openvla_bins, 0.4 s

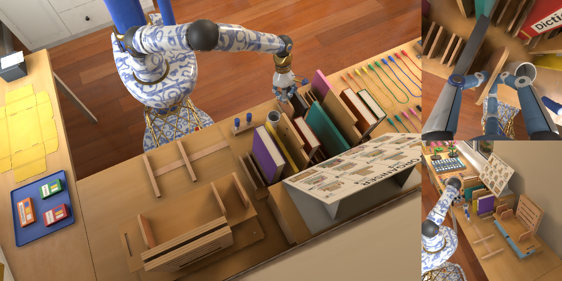R 313 -172 1197, 22 68 70, -91 40 -10, 4, tips 0 -14 145, 6 6 142, -6 5 142. Base. Camera 1129, -9 -42 -90

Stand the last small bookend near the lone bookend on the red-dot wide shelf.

127 123 117 128 128 128 9 128 128 127 129 126 128 127 126 128 128 128 128
